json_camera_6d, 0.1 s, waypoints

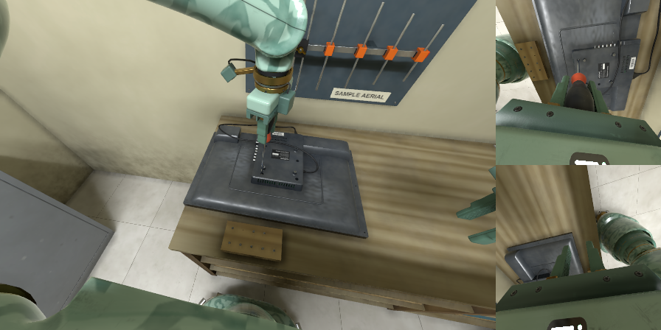R 370 99 294, -1 61 79, -20 78 -60, 30. L 45 -78 436, 1 60 80, 51 -69 52, 35. Base. Head 11 53. Camera 1262, 0 -60 -80
{"right": {"position": [0.370, 0.099, 0.294], "rotation": [0.980, 0.161, -0.114, -0.197, 0.778, -0.597], "gripper": 0.030}, "left": {"position": [0.045, -0.078, 0.436], "rotation": [-0.863, -0.399, 0.310, 0.505, -0.690, 0.519], "gripper": 0.035}, "base": [0.000, 0.000, 0.000], "head": [0.200, 0.921]}

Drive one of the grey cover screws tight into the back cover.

{"right": {"position": [0.370, 0.098, 0.294], "rotation": [0.981, 0.161, -0.107, -0.193, 0.779, -0.597], "gripper": 0.030}, "left": {"position": [0.046, -0.078, 0.435], "rotation": [-0.858, -0.407, 0.314, 0.514, -0.688, 0.512], "gripper": 0.000}, "base": [0.000, 0.000, 0.000], "head": [0.195, 0.913]}
